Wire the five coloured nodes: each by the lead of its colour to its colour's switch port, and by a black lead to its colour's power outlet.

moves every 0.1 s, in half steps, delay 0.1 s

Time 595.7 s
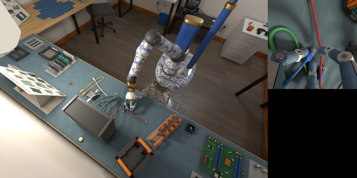C558 R509735347501568427414464465024t500482646i518511647m483511646e537619415

Rt500494502m499500501
R499504497496500500500
Rt500494502
hold
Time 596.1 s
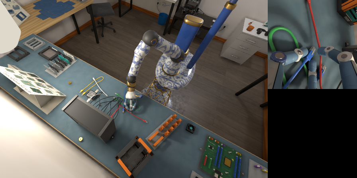C558 R509735347501563422414461467024t500481646i518511647m483510647e534622418

Rt500494502
Rt500503501i495497500m504497500
hold
Rt500504501i495497500m505497500
Rt500501500i498498499m502499499
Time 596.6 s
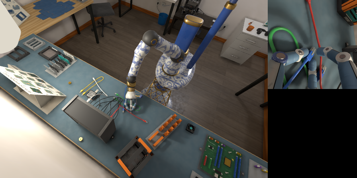C558 R509735347502563422414462467017t500484647i514508647m486508647e534622418

Rt500506498i492495496m508495496
Rt500511495i486492492m514491492
Rt500513493i485491491m517490490
Rt500508496i494497497m510492494
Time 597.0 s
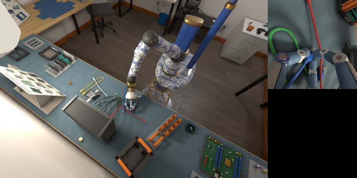C558 R509735346501563422414462467006t500487646i505503643m490509646e534623418

Rt500508496
hold
hold
R500490507501502503500
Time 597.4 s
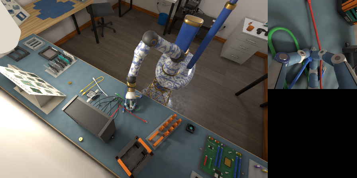C558 R509735346501563422414461468006t500487646i505503643m490509646e534623418

R502476515
R500460526502504504500
R499450537502506504500
R499440548502510501500
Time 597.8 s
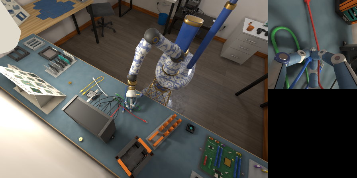C558 R509729350498564423414460469006t500487646i505503643m490509646e539615421

R498430557500514496500t500509496i495497497m511491493
R496424561499516490500t500510495i494496496m512490492
R494422560498516487500t500511494i493496495m513489491
R492418559499518490500t500512494i492496495m514488491
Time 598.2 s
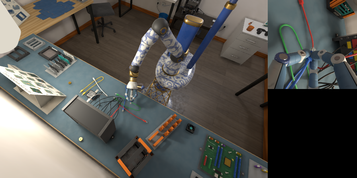C558 R508715362492564423410463479005t500487646i504502643m490509646e552603428

R491416558498518492500
R491416553500518493500
R489414552500518493500
R490412548500518496500
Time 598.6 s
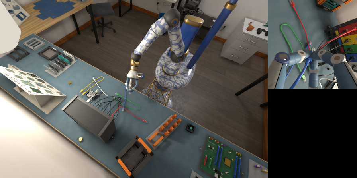C558 R507697374486564425405469491005t500487646i504502642m490509646e568594433

R487408544499518497500t500511494i494496496m513489491
R485406540498516499500
R483406536498514499500
R480406532500514500500
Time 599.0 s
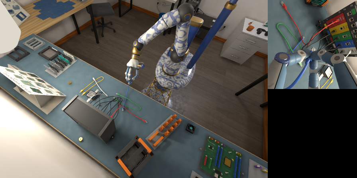C558 R504678384477564427405470504005t500487646i504502642m490509646e584589436

R481406528502514501500
R479404522502514501500
R476402516502512501500
R471404508502510501500
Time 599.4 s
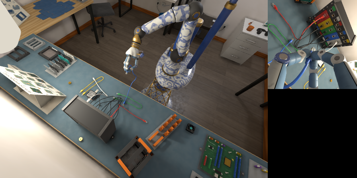C558 R500658390470565430406470513005t500487646i504502642m490509646e594588437

R466404502503510502500
R461406495503510502500
R458414488503508502500
R456426485501506506500
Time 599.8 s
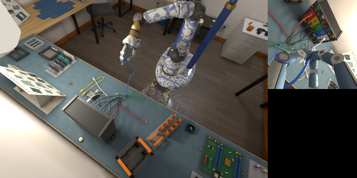C558 R492638390464567435407469519005t500487646i504502642m490509646e594588437

R457438483499502509500t500511495i494497497m512488492
R463452484498500511500
R469464486496498510500
R477474488498498508500t500510495i495498497m512489492
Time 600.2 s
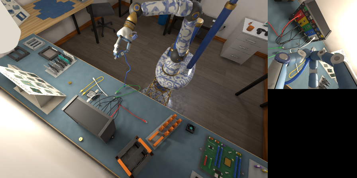C558 R484626387460565435409464520005t500487646i504502643m490508646e588588436

R484482492t500509495i497499498m510490493
R490490496500500504500t500508496i498499499m509491494
Ri499500499
hold
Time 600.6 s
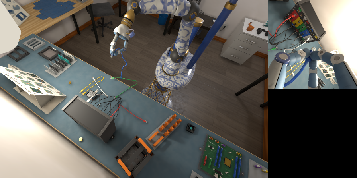C558 R480623386458563434410461519005t500487646i504502643m490508646e587588436

hold
Rt500509496i497499499
Rt500510495i496498498m511490492
hold
